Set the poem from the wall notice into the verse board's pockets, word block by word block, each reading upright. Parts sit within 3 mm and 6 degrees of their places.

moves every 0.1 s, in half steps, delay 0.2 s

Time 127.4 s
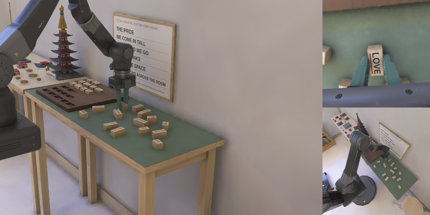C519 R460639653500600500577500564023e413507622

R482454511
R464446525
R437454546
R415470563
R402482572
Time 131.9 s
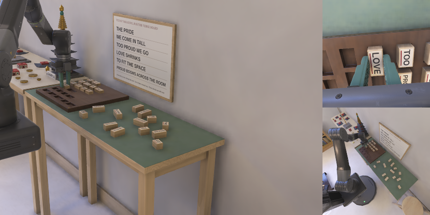C519 R385637710500600500577500564023e366514646

hold
hold
R501498498
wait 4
R501486496
R504472493
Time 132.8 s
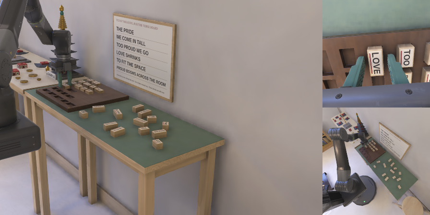C519 R385637710500600500577500564038e366514646

R522464475
R543462452500498500500
R564470429
R578480412500498500500
R586488406500496500500
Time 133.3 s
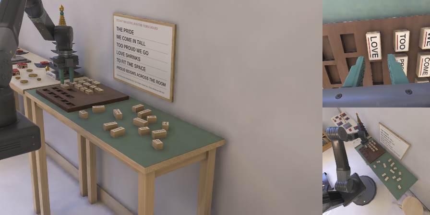C519 R390630705500600500576500565038e368508641

R588490407500496500500
R586492406498496499500
R586492406499496498500
R586494404501496498500
R586494404
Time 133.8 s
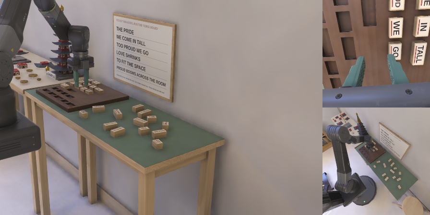C519 R413627680500600500574500567038e382498629

R586496406500498500500
R586498406498496499500
R586500404498496499500
R588500407
R588502407501496498500
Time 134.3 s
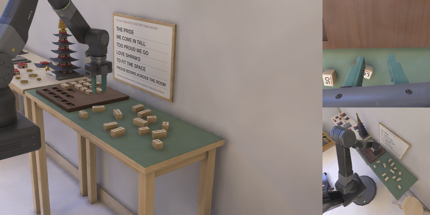C519 R437626655500600500572500570038e396493617

R586504406
R586504406498496499500
R585504408498496499500
R582506411
R576506418499496498500
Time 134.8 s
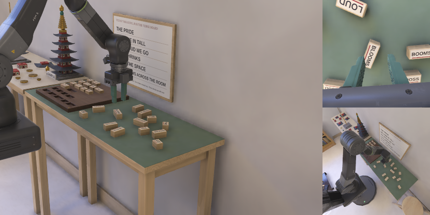C519 R461627629500600500569500572038e412494605

R563506433
R549508447500498500500
R531508465500498500500
R516506480
R507502492
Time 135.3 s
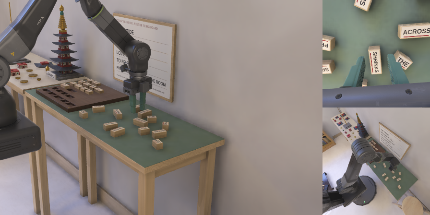C519 R480629609500600500567500574038e425498595

hold
hold
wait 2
R498500501
R495500503
hold
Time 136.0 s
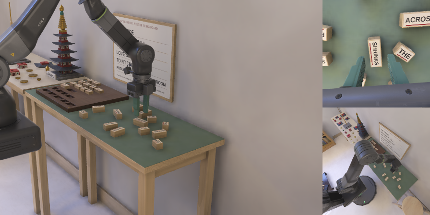C519 R483630606500600500567500574038e427499594

hold
hold
R499510498
R499520498
R499530498
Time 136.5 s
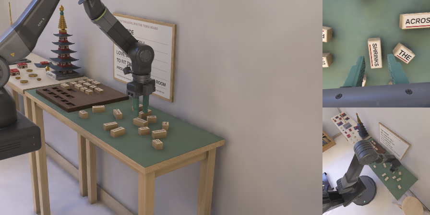C519 R482631606500600500567500574038e427499594

R499532498
R499526498
R498514499
hold
R498500499
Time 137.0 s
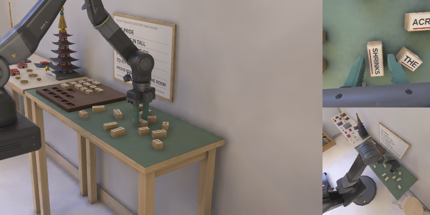C519 R483638606500600500567500574038e431503596

R500498500500500500472
hold
hold
hold
hold
hold
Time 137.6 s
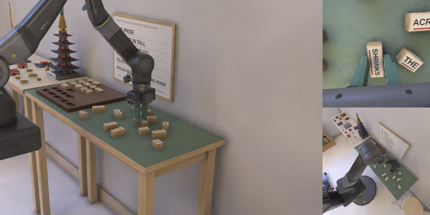C519 R483639606500600500567500574023e431504596

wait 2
R498486499
R495472503
R481456515
R465446536
R441454560
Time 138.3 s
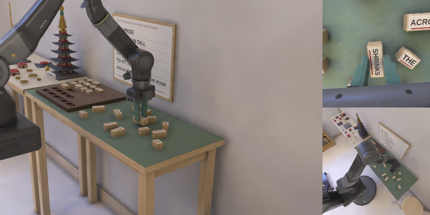C519 R482635606500600500567500574023e429502596

R422472582
R414484589500502500500
R411490591500504500500
R411492591502506501500
R411492593
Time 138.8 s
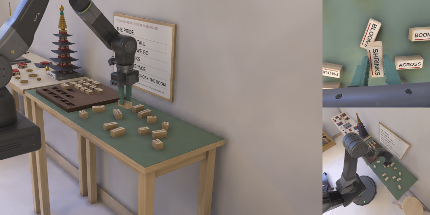C519 R463626626500600500568500574023e414494602

R411496591502504501500
R411498591500504500500
R411498591499504502500
R413500591501504502500
R413502591502506501500
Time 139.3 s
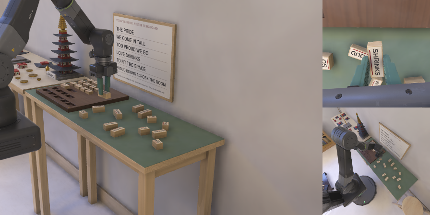C519 R439625652501600499571500571023e398492614

R412502593
R411504591502504501500
R414506589501504502500
R417508586501504502500
R423508580500504500500
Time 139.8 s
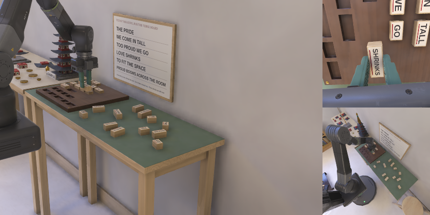C519 R414626677501600500574500568023e383496626

R435508565500504500500
R452508551502504501500
R470510531
R483510516502502501500
R492506506
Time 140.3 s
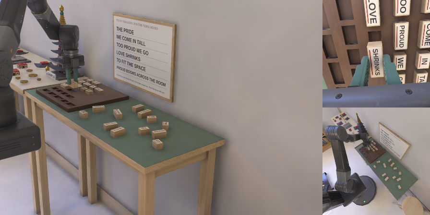C519 R397629696500600500576500565023e372503636

hold
hold
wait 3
R501496496
R504496495
hold
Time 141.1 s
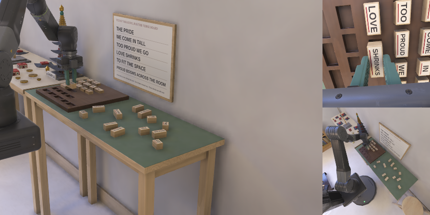C519 R395630698500600500577500564023e371505638

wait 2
R499500498
R499506498
R499508498
R500508500
R501508498
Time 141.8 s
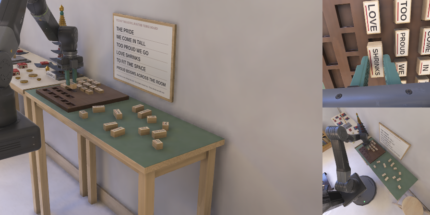C519 R396631697500600500577500564023e372505638

R501510498
R499508498
R499508498
R501508498
R501508498
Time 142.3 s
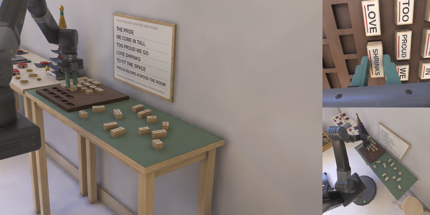C519 R396634697500600500577500564023e372506639

R501508498
R499508498
R499506498
hold
hold
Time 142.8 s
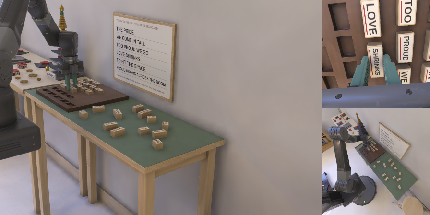C519 R396636697500600500577500564023e372508641

R501500498499500502515
hold
hold
hold
hold
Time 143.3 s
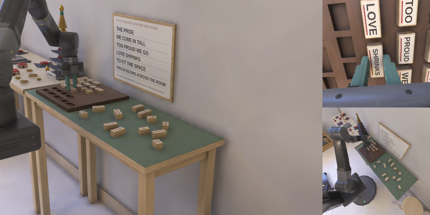C519 R395637697499600500577501564023e372508641

hold
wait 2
R501484498
R504472493
R520464473500506500500
R540462447500514500500
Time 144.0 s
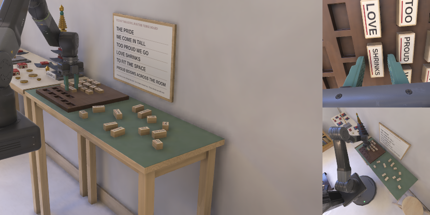C519 R396636697499600500577501564038e372508641

R560470424500526500500
R574482409501538498500
R581490401500544500500
R580490398500544500500
R579492400500544500500
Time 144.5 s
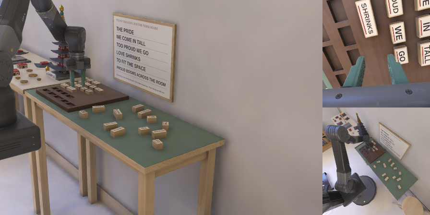C519 R408628682500600500588500548038e379498630

R579494400498544499500
R582494399498546499500
R582494399499546498500
R581496401499546498500
R579498400498544499500
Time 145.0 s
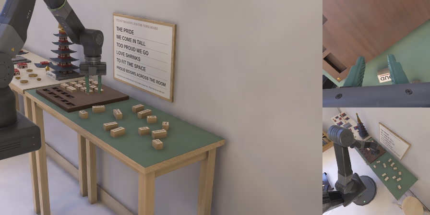C519 R431627655499600500600501507038e393492617

R581500401500544500500
R581500401501546498500
R581502401499546498500
R581502401498544499500
R581504401498544499500
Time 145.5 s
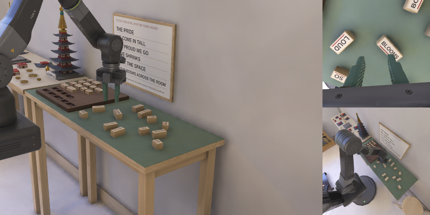C519 R453627627499600501593501464038e407491604

R578506402498546499500
R577506406498546499500
R573506413499544498500
R559508427499540498500
R543508444500534500500
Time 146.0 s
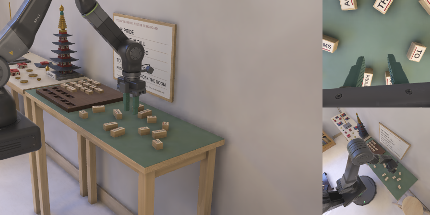C519 R475628600499600500569501428038e422494591

R529508465500524500500
R516506480499514498500
R507502492499506498500
R501500498500502500500
hold
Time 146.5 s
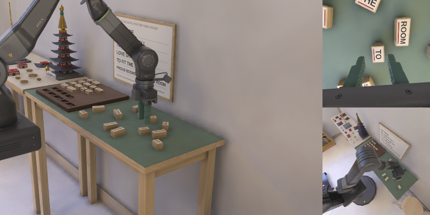C519 R487630587500600500547500412038e430498584

hold
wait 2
R495500503
hold
hold
R498498501
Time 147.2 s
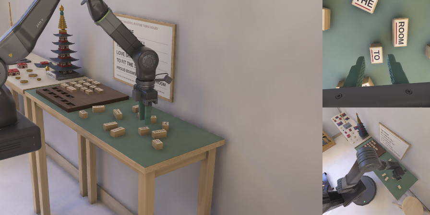C519 R487631587500600500546500411038e431498584

hold
hold
R499508498
R497520497
R496528499
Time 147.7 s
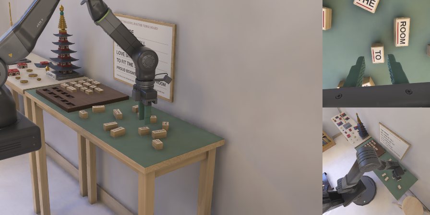C519 R487631587500600500546500411038e431498584

R498530499
R498526499
R498516499
R498506499
hold
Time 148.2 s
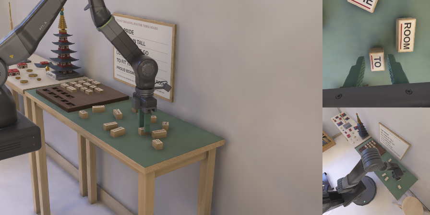C519 R487638587500600500546500411038e435502585

hold
R498498499500500500472
hold
hold
hold
hold
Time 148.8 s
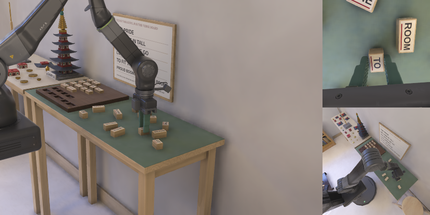C519 R487639586500600500546500411023e435503585

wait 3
R498486501
R495472503
R483456516
R468448532
R444456557500494500500
